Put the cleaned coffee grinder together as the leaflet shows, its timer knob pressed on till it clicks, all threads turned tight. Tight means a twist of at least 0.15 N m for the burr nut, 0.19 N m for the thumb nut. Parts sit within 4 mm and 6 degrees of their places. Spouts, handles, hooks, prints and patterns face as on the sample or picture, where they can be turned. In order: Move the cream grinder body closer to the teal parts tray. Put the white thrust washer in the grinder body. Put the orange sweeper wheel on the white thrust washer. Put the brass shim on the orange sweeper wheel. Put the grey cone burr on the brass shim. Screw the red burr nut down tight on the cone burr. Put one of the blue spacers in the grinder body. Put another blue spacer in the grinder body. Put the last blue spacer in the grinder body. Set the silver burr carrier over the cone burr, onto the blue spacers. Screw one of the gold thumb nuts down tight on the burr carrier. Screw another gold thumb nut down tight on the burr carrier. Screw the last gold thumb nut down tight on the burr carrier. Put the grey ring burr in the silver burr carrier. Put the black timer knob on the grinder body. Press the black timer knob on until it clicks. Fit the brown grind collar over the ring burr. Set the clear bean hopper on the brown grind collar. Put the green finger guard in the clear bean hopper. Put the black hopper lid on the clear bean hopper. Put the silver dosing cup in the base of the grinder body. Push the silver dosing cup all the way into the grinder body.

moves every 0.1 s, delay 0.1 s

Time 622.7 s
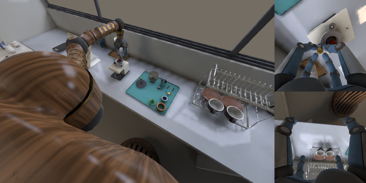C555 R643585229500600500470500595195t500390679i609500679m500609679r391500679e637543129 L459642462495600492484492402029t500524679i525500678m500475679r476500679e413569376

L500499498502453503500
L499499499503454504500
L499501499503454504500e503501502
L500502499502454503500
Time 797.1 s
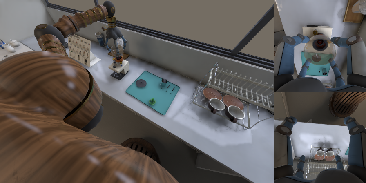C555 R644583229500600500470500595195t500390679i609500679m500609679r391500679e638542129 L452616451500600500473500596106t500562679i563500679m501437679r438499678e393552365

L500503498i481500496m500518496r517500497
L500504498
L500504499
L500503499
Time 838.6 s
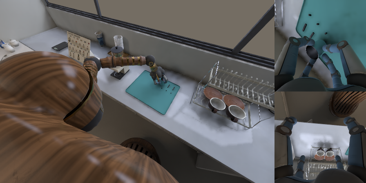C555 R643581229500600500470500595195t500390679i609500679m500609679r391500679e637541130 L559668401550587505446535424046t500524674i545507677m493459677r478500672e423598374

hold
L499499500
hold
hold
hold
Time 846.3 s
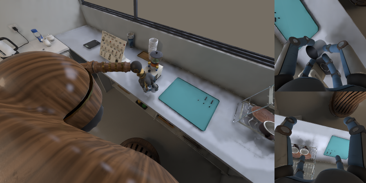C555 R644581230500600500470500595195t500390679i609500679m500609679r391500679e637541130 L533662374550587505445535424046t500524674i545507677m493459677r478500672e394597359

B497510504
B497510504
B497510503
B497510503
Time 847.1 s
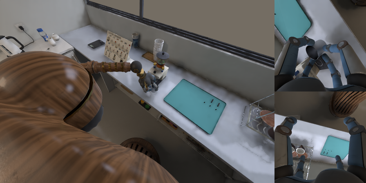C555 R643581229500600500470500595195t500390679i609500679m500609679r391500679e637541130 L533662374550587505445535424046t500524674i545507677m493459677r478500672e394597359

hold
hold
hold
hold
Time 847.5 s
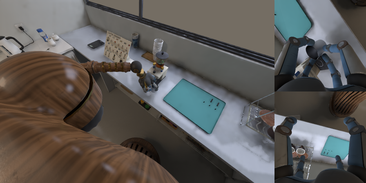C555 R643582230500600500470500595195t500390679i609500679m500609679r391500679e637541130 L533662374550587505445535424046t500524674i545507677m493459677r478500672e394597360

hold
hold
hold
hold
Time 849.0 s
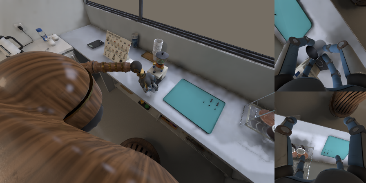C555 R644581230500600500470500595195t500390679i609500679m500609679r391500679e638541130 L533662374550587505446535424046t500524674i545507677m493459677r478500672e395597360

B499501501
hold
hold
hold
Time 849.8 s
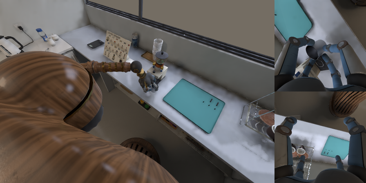C555 R644582230500600500470500595195t500390679i609500679m500609679r391500679e637541130 L533662374550587505445535424046t500524674i545507677m493459677r478500672e394597359

hold
hold
hold
hold
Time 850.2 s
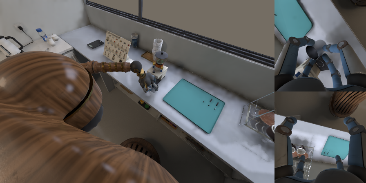C555 R644581230500600500470500595195t500390679i609500679m500609679r391500679e638541130 L533662374550587505446535424046t500524674i545507677m493459677r478500672e394597359

hold
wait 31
L495499504
L490499510
L484498519500498499500
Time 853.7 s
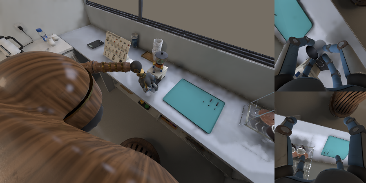C555 R644581230500600500470500595195t500390679i609500679m500609679r391500679e637541130 L532662375550587505446535424046t500524674i545507677m493459677r478500672e393596359

L478496527500496499500
L473496533500496499500e482492489
L470496537501496498500e483492488
L469497538501495498500e484493488
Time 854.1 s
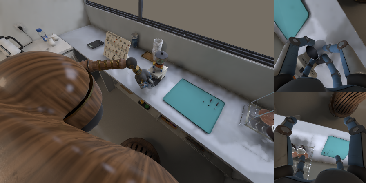C555 R644581230500600500470500595195t500390679i609500679m500609679r391500679e638541130 L522661388551586507450536421046t500524674i545507677m493459677r478500672e385593353

L470497537500495499500e487495490
L471501536500495499500e490498491
L473507534501495499500e493502492
L480515524e497507494
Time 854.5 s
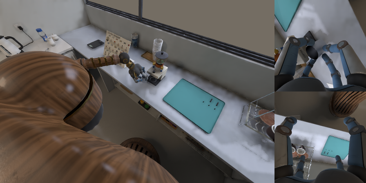C555 R644581230500600500470500595195t500390679i609500679m500609679r391500679e638541130 L509661405552585511457537418046t500524674i545507677m493459677r478500672e380592349

L488520513501498500500e500510496
L495516505
L499509500
L500504499500500500500
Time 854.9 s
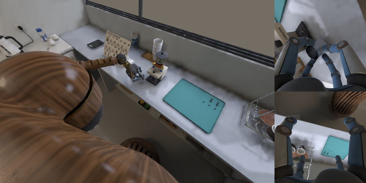C555 R644581230500600500470500595195t500390679i609500679m500609679r391500679e638541130 L505668411552585513459538417046t500524674i545507677m493459677r478500672e380596347

hold
hold
hold
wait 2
L500498498
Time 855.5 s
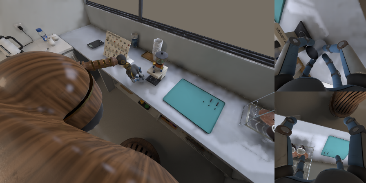C555 R644581230500600500470500595195t500390679i609500679m500609679r391500679e638541130 L505669411552585513459538417046t500524674i545507677m493459677r478500672e380596347

hold
hold
hold
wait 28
L506499501500499500500
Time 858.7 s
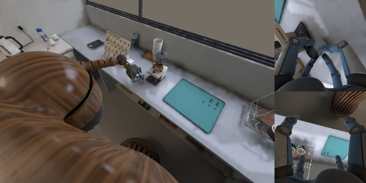C555 R644581230500600500470500595195t500390679i609500679m500609679r391500679e638541130 L505669411552585513459538417046t500524674i545507677m493459677r478500672e380596347

L514500503500497500500
L520500504500497500500
L523500504500497500500
L524500505
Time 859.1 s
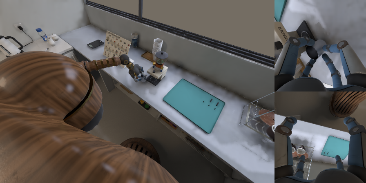C555 R644581230500600500470500595195t500390679i609500679m500609679r391500679e638541130 L513669413551585515462537415046t500524674i545507677m493459677r478500672e386598352

L523500505501498499500e519502515
L517500504
L511499502
L508499502
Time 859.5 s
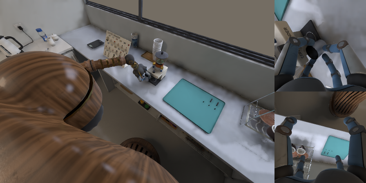C555 R644581229500600500470500595195t500390679i609500679m500609679r391500679e637541130 L521670415551584516464538415046t500524674i545507677m493459677r478500672e392598357

L507500502
L506501502
L505502501t500501500i489496496m504510496r499500500
L502502500500500500500t500508502i494496498m504504498r491500503
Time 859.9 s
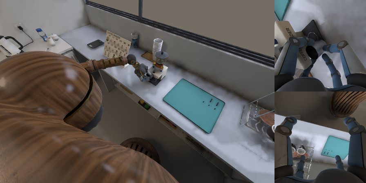C555 R644581229500600500470500595195t500390679i609500679m500609679r391500679e637541130 L525670416551584516464538415046t500525674i545507677m492459676r478500672e395599359

Lt500522505i505496501m507493501r477500506
Lt500529505i512496503m508485503r468500506
Lt500523503i513496503m504485503r474500504
Li512495501m504488501
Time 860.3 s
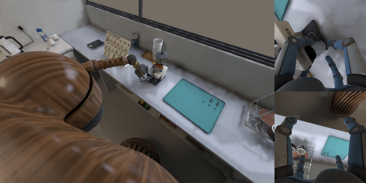C555 R644581230500600500470500595195t500390679i609500679m500609679r391500679e638541130 L525671416551584516464538415088t500554679i552506679m498446679r448500679e395600359

Li510494501m502495500
Li508493501m501500500r498500500
Li508492501
L499497499i508492500
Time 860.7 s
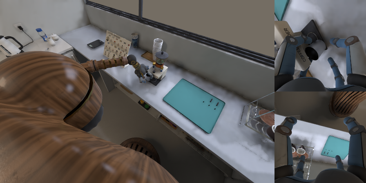C555 R644581230500600500470500595195t500390679i609500679m500609679r391500679e638541130 L524671416551585516463538415096t500557679i556504679m500442679r443500679e395600359

L495497498i508491500
L491497497i507491500
L487497496
L483498494i501496500
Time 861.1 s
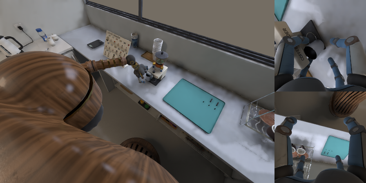C555 R644581229500600500470500595195t500390679i609500679m500609679r391500679e637541130 L521671415551584516463538415095t500557679i563495679m500443679r443500679e392599357

L480499493i497503500
L481499494i495505500e488496491
L485499496500501499500t500496500i497505500m500503500r503500500
L491500499501503496500t500491500i493502500m500509500r509500500
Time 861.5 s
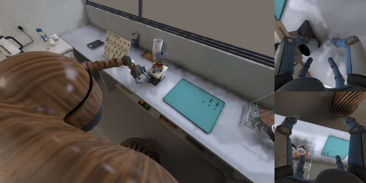C555 R644581230500600500470500595195t500390679i609500679m500609679r391500679e638541130 L513671413552584516463539415094t500557679i560499679m500443679r443500679e386599352

L497501502502505493500t500487500i489501500m500512500r512500500
L500502505502507490500t500487500i488500500m500512500r513500500
L501503507502509487500t500487500i487500500m500512500r513500500
L501503508503509486500t500487500i487500500m500513500r513500500
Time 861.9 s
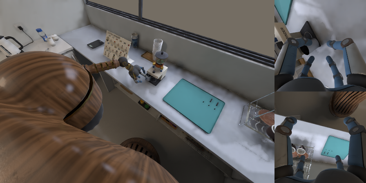C555 R644581230500600500470500595195t500390679i609500679m500609679r391500679e638541130 L513672415565575512461546421063t500540679i547500679m500457679r458500679e384606346

L501502508502509486500t500487500i487500500m500513500r513500500
L501503508502509486500t500487500i487500500m500513500r513500500
L501505508502509486500t500488499i487500499m500513499r513500499
L500507506501509486500t500494499i487500499m500506499r507500499
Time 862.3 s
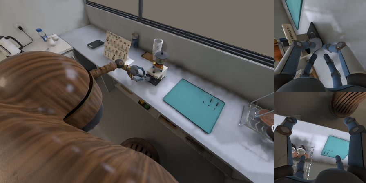C555 R644581230500600500470500595195t500390679i609500679m500609679r391500679e638541130 L515673418580559504461557427030t500523679i531500679m500473679r474500679e388620339

L500508504500509487500t500497499i489500499m500506499r506500499
L500506502500508488500t500499500i495500500m500505500r504500500
L500504500500506490500i499500500m500501500r501500500e515516499
L499502499500503494500t500496498i495500497m500505497r506500497
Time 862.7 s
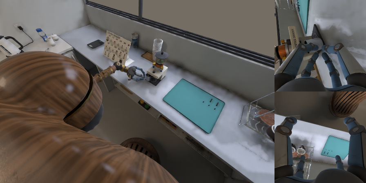C555 R644581230500600500470500595195t500390679i609500679m500609679r391500679e638541130 L515675419590543493464564432022t500520679i522500679m500479679r479500679e396630337

Lt500499500i498500500m500501500r501500500
Lt500498499i496500498m500504498r504500498
Lt500495498i492500496m500509496r509500496
Lt500501501i501500501m500499501r499500501
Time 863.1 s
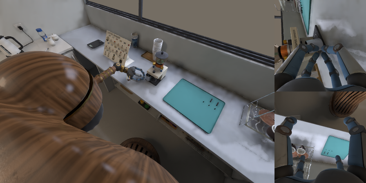C555 R644581230500600500470500595195t500390679i609500679m500609679r391500679e638541130 L515675419591542493465564432013t500517677i516500676m500484676r485500676e396631337

Lt500503502
L500500499r494500503
L500500500
hold
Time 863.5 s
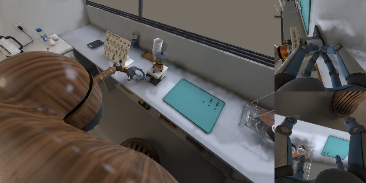C555 R644581230500600500470500595195t500390679i609500679m500609679r391500679e638541130 L515675419590542493465564432019t500519679i519500678m500481678r481500679e396631337

hold
hold
L504499500500502500500
L509499501500503500500
L511499501500503500500
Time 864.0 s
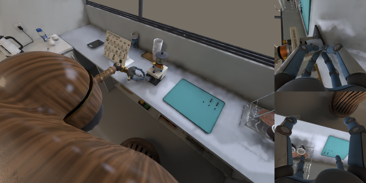C555 R644581230500600500470500595195t500390679i609500679m500609679r391500679e638541130 L517675420590542491463564433019t500519679i520500679m500480678r480500679e399631339

L509499500500502500500
L509499498
L509500498
L509500498
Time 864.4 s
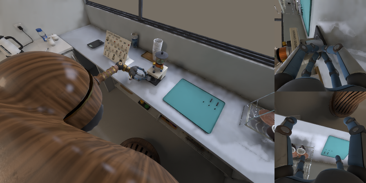C555 R644581230500600500470500595195t500390679i609500679m500609679r391500679e638541130 L521675420590542489462564433019t500519679i520500678m500480678r480500679e401631341

L509499498
L509499498
L509499498e504496506
L509499498e504496506
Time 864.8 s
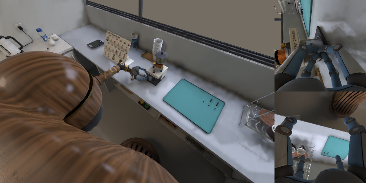C555 R644581230500600500470500595195t500390679i609500679m500609679r391500679e638541130 L525675419590542489462564433019t500519679i520500679m500480678r480500679e403630343

L508499498e504499504
L509499498e505501504
L509499498e506501504
L508499498e506501504
